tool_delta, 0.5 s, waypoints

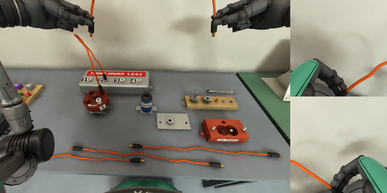R 202 108 380, -87 43 25, 28 0 96, 8, tips 14 33 124, 24 55 125, 6 57 125, -10 43 56, -22 42 51. L -167 113 393, 88 43 19, 21 0 -98, 8, tips 15 -33 125, 24 -55 126, 5 -57 126, -10 -43 56, -22 -42 50. Base. Camera 498, 0 75 66, 100 0 0

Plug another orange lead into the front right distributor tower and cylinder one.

R500500500500500500492t503525490i497488495m499488494r500499500l500500500 L500500500500500500492t503472489i497513495m500514493r500501500l500500500 B496619503
